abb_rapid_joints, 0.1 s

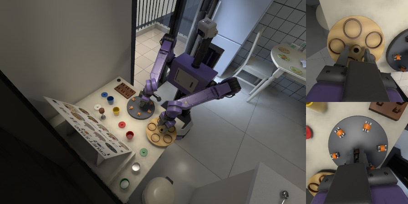R joints 154 -10 22 91 4 -70 107, 527 -98 56, 13 -19 -97, -83 -56 0, 17. L joints 146 13 30 86 -11 -70 36, 575 137 74, 17 -5 -98, -26 -97 0, 48. Torso joints 514. Base. Camera 1000 298 885, -52 -33 -79, -67 73 14
T_ROB_R: MoveAbsJ [154.2,-10.3,21.6,90.8,3.5,-70.4,107.2], vmax, fine, tool0;
T_ROB_R: g_MoveTo 16.6;
T_ROB_L: MoveAbsJ [145.7,12.6,29.5,86.3,-11.2,-70.1,35.6], vmax, fine, tool0;
T_ROB_L: g_MoveTo 47.9;
Set_torso [514.2];
Set_base [0.0,0.0,0.0];

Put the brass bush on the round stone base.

T_ROB_R: MoveAbsJ [154.0,-10.2,21.5,90.8,3.4,-70.1,107.1], vmax, fine, tool0;
T_ROB_R: g_MoveTo 0.0;
T_ROB_L: MoveAbsJ [144.6,12.4,28.9,87.4,-12.7,-67.3,35.1], vmax, fine, tool0;
